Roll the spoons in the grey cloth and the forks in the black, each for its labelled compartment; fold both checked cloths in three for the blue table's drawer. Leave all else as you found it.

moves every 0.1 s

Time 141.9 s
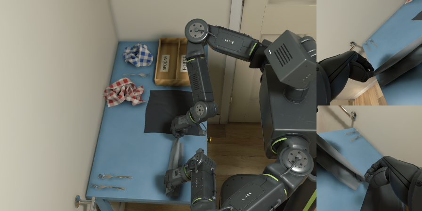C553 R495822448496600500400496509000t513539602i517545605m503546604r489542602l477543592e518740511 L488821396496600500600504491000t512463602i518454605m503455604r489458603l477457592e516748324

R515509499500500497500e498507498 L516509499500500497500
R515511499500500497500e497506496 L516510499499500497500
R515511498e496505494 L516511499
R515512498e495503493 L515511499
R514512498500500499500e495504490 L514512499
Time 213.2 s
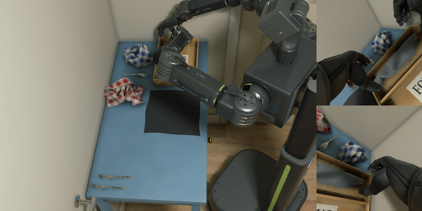C553 R485816594500600500408500539054t513506605i518573605m503573605r490573602l477575592e576747570 L481816551502600500596498471067t512500605i519419606m504422606r490441598l478434593e490745473

Lt500513498i502490498m502486499r502532458l505540471
Li501494499r502517463l504526461
Ll500506470
Ll499499485
Ll500500496
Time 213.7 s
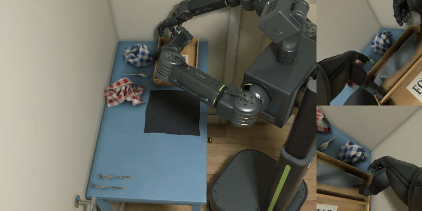C553 R485816594500600500408500539054t513506605i518573605m503573605r490573602l477575592e576747570 L481816551502600500596498471081t512511603i520411604m505410605r492467556l481467552e490745473

R501499498 L500499498500501500500t500498500i500501500m500502500l501500497
R501498497 L499499498t500498501
R501497495500501500500 L498499498500503500500t500497501i500503501m500504501r500499500
R501496493 L496500497500505500500
R501495491 L494500496500508500500t500496501i500503501m500501500
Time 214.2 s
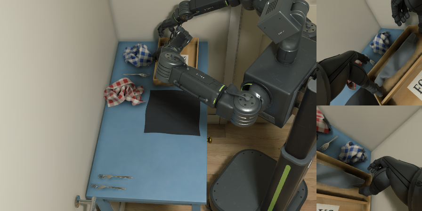C553 R485815592500600500408500540054t513506605i518573605m503573605r490573602l477575592e577746570 L481816551502600499594498467081t512508604i520414605m505414606r492466556l482467550e489745473

R502493489500502500500 L491500494500511500500t500491502i500505501m500503500r500500499
R502492486 L490499493501513500500t500497500i500502500m500501500r499500500
R502491484500503500500 L488499492501515500500t500497500m500502500e489497484
R501490483e497487497 L487500492501516500500t500493501i500503501m500504500r500500499l500500499e490497484
R501489482500503499500 L486500492500518501500t500499500i500503500r501500500l500500501
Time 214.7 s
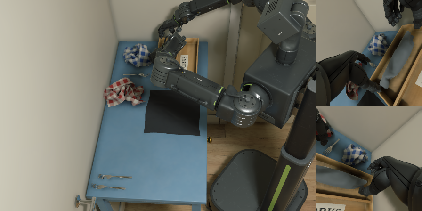C553 R485812587499600500409499542054t513506605i518573605m503573605r490573602l477575592e577742571 L476816548501600500586499449069t512500605i520418606m505418605r492466555l482467549e485744466

R501487481500503500500 L484500491500519501500t500496500m500502500l501500500
R502487479500503500500 L484500491500521500500t500503499i500498499m500502500r500500501l500500501
R502487478500503500500 L483500490501522500500t500499499i500502499m500504500
R502487477500503500500 L482500490501522500500i500503500
R502487477500503499500 L482500490501523500500t500497500i500504500m500505500
